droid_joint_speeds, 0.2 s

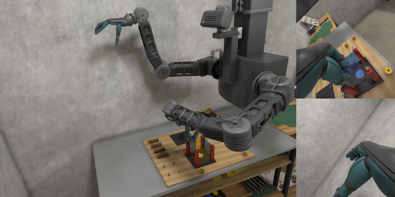R joints 88 13 -9 81 10 -94 8, 666 -286 709, 59 -6 -80, 80 -7 59, 96, tips 15 -12 123, 21 106 124, 4 106 125, -13 107 122. L joints 77 24 -89 101 114 -96 -106, 347 29 166, 0 -5 -100, 100 -4 0, 0, tips 15 -40 124, 24 -53 125, 7 -53 125, -10 -43 55. Torso joints 357. Base. Camera 808 879 830, -25 -88 -39, -94 31 -10

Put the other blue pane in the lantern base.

[0.00, 0.00, 0.00, 0.00, 0.00, 0.00, 0.00, 0.00, 0.000, 0.000, 0.000, 0.000, 0.000, 0.000, 0.000, 0.000, 0.000, 0.000, 0.000, 0.000, -0.16, -0.04, -0.12, -0.12, -0.19, 0.12, -0.14, 1.00, 0.000, 0.000, 0.000, 0.000, 0.000, 0.000, 0.000, 0.000, 0.000, 0.000, 0.000, 0.000, 0.000, 0.000, 0.000, 0.00]
